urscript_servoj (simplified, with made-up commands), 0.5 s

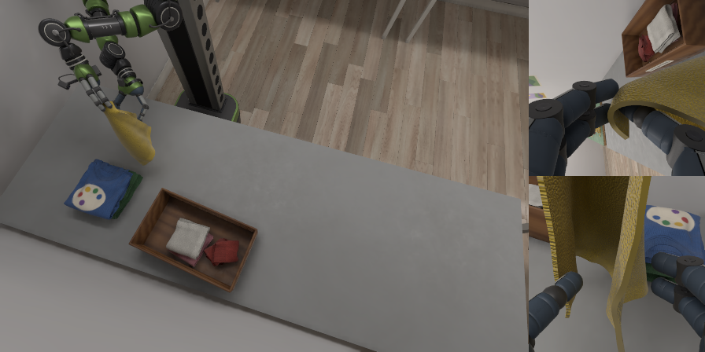R joints -38 -9 89 46 -23 48, 506 73 996, 89 17 -42, 26 -95 16, 56, tips 0 -37 146, 12 36 147, -12 36 146. L joints -37 11 98 -33 -104 77, 560 98 1149, 61 73 -31, -20 -24 -95, 0, tips 0 9 146, 12 -7 147, -12 -7 148. Torso joints 832. Base. Camera 887 732 1835, -33 -9 -94, -28 96 1
right: servoj([-0.6546, -0.1605, 1.5571, 0.8068, -0.3962, 0.8357])
right: rq_move(142)
right: set_thumb([0.000, -0.037, 0.146])
right: set_index([0.012, 0.036, 0.147])
right: set_middle([-0.012, 0.036, 0.146])
left: servoj([-0.6452, 0.1931, 1.7027, -0.5747, -1.8159, 1.3519])
left: rq_move(255)
left: set_thumb([0.000, 0.009, 0.146])
left: set_index([0.012, -0.007, 0.147])
left: set_middle([-0.012, -0.007, 0.148])
set_torso([0.832])
set_base([0.000, 0.000, 0.0000])

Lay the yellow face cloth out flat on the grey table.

right: servoj([-0.6692, -0.1704, 1.5292, 0.8557, -0.3602, 0.7859])
right: set_thumb([0.000, -0.038, 0.145])
right: set_index([0.012, 0.036, 0.146])
left: set_thumb([0.000, -0.010, 0.137])
left: set_index([0.012, 0.009, 0.140])
left: set_middle([-0.012, 0.007, 0.141])
